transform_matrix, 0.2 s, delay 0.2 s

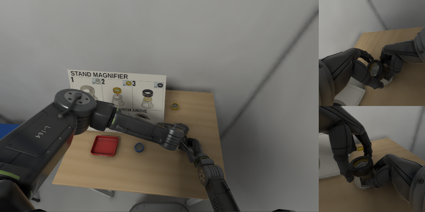R 409 -110 12, 40 66 -64, 86 -52 1, 11, tips 13 23 105, 13 56 106, 5 36 62, -8 34 56, -18 32 50. L 418 -96 56, 0 2 -100, -84 54 1, 68, tips 12 1 105, 20 -79 105, 6 -79 105, -9 -34 54, -19 -33 49. Base. Head 0 54. Camera 126 -1 709, 59 0 -81, 0 -100 0
right matrix: 0.325 0.857 0.400 0.409 0.551 -0.515 0.657 -0.110 0.769 0.007 -0.639 0.012; gripper: 0.011; thumb: 0.013 0.023 0.105; index: 0.013 0.056 0.106; middle: 0.005 0.036 0.062; ring: -0.008 0.034 0.056; little: -0.018 0.032 0.050
left matrix: -0.539 -0.842 -0.003 0.418 -0.842 0.539 0.016 -0.096 -0.012 0.011 -1.000 0.056; gripper: 0.068; thumb: 0.012 0.001 0.105; index: 0.020 -0.079 0.105; middle: 0.006 -0.079 0.105; ring: -0.009 -0.034 0.054; little: -0.019 -0.033 0.049
base: 0.000 0.000 0.000
head: 0.000 0.942

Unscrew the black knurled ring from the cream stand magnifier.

right matrix: 0.325 0.857 0.401 0.409 0.549 -0.516 0.658 -0.110 0.770 0.006 -0.638 0.012; gripper: 0.010; thumb: 0.013 0.022 0.104; middle: 0.005 0.037 0.063
left matrix: -0.973 -0.231 -0.002 0.417 -0.231 0.973 -0.001 -0.096 0.002 0.000 -1.000 0.057; gripper: 0.066; thumb: 0.013 0.000 0.104; ring: -0.008 -0.034 0.055; little: -0.018 -0.033 0.049
